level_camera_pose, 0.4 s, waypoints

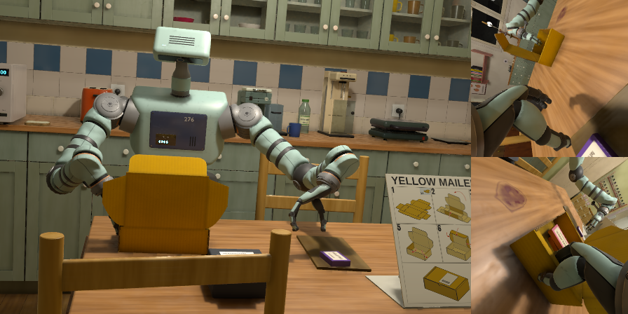R -269 424 1444, 4 98 -19, 98 0 19, 3, tips 16 32 104, 20 48 105, 4 48 104. L 221 372 1426, 8 92 -37, 97 1 23, 64, tips 13 -1 105, 18 -78 105, 3 -78 105. Base. Camera 460, 1 14 99, 100 -8 0
R433606611504598481598500519003t500500500i500500500m500500500 L555593607508592463597501523064t500500500i500500500m500500500 B500500500

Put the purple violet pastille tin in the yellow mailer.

R433606611504598481598500519000t503528485i496481491m500492496 L573594601510592462597499524065
